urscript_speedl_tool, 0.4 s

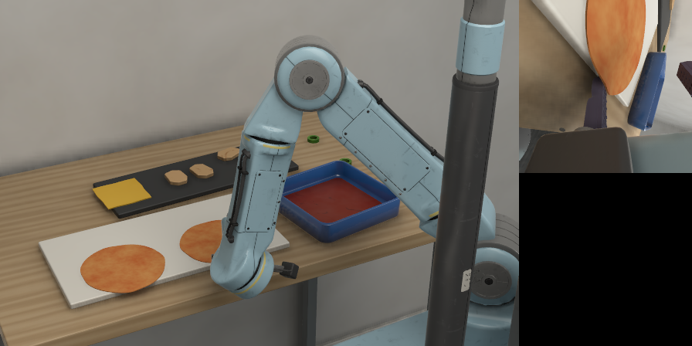R -51 869 1299, -10 50 86, -6 -87 50, 70. Camera 888, 0 47 88, 100 1 0

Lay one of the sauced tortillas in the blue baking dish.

speedl(in_tool([0.010, 0.034, 0.007, 0.00, 0.00, 0.00]), a=5)
rq_move(232)
